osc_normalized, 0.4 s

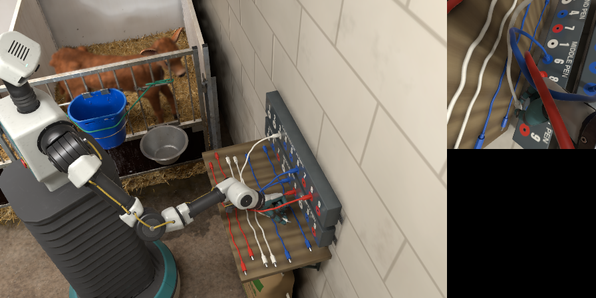R 511 -609 65, 18 -74 -65, 87 43 -24, 2, tips 14 35 124, 17 59 126, 7 45 62, -10 43 55, -22 42 51. Base. Camera -127 -1137 1350, 40 54 -74, 76 -64 -5

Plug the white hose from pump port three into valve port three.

[0.018, 0.074, 0.060, -0.092, 0.175, 0.365, 1.00, 0.006, -0.003, 0.001, -0.006, 0.005, 0.004, 0.000, 0.000, 0.000, 0.000, 0.000, 0.000, 0.000, 0.000, 0.000, 0.000, 0.000, 0.000]
